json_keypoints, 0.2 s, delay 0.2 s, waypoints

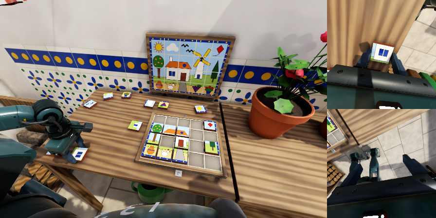R 303 -286 1081, 0 0 -100, 0 -100 0, 110. L 254 443 821, 0 0 -100, -96 -28 0, 52. Base. Head 22 41. Camera 107 31 1297, 70 28 -66, 37 -93 0
{"right": {"points": [302.6, -285.9, 1201.2, 302.8, -220.9, 1081.3, 302.6, -350.9, 1081.2]}, "left": {"points": [254.8, 443.0, 941.2, 219.6, 433.3, 821.2, 289.1, 453.5, 821.1]}, "base": [0.0, 0.0, 0.000], "head": [0.381, 0.722]}

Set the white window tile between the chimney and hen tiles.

{"left": {"points": [253.7, 442.4, 944.2, 224.4, 435.1, 823.9, 284.4, 451.7, 824.4]}, "base": [0.4, -0.4, 0.000]}
